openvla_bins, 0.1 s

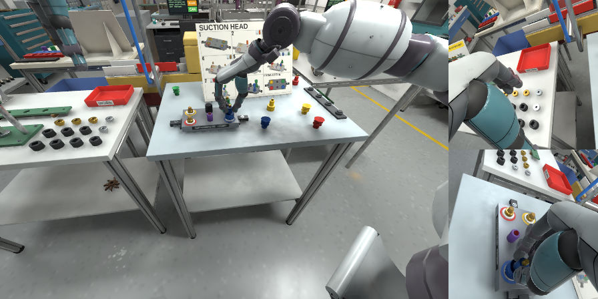R 22 -145 560, 1 71 70, -95 -21 23, 6, tips 21 44 152, 34 72 154, 8 69 153. L -332 -213 365, 0 71 71, 62 55 -56, 119, tips 22 14 152, 30 -130 154, 6 -130 154. Base. Camera 372, 0 -71 -71

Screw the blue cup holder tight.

128 128 128 128 149 149 0 128 128 128 128 128 128 128 128 128 128 128 128 128 128 128 255 128 128 128 128 128 128 128 128 128 128 128 128
